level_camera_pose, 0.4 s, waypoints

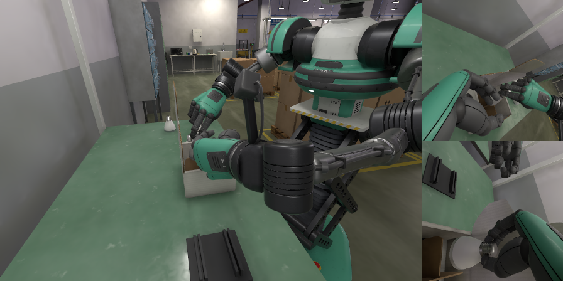R -42 240 531, -48 88 0, -30 -16 -94, 19, tips 15 26 125, 23 61 126, 7 60 125, -10 43 56, -22 42 51. L 15 175 383, 20 15 97, 94 -31 -15, 22, tips 15 -28 125, 24 -65 125, 6 -65 125, -10 -41 66, -21 -39 60. Base. Camera 422, -1 44 90, 100 2 0
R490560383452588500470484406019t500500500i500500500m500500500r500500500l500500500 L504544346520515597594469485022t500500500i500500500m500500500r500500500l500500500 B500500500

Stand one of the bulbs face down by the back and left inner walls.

R486563383455589501470486406004t502516496i498488496m500497499l501500500 L504544346520516597594469485022r500500499
